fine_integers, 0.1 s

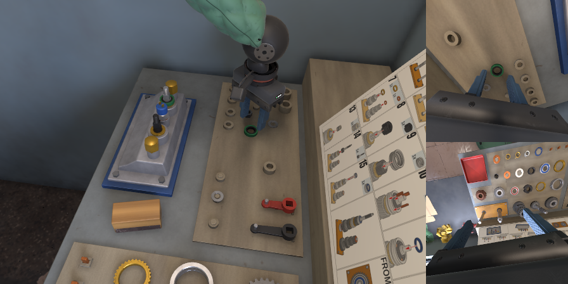R 633 -105 400, 0 0 -100, 0 100 0, 110. L 782 667 49, 0 0 -100, -71 71 0, 44. Base. Camera 710 112 601, -2 65 -76, 100 6 2
63300,-10528,40014,-13,-31399,38,11000,78236,66746,4935,-12054,28995,-27,4415,0,0,0

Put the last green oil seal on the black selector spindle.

63319,-10521,39995,-12,-31402,35,11000,78308,66748,4785,-12067,28993,-6,4415,-2,2,-2
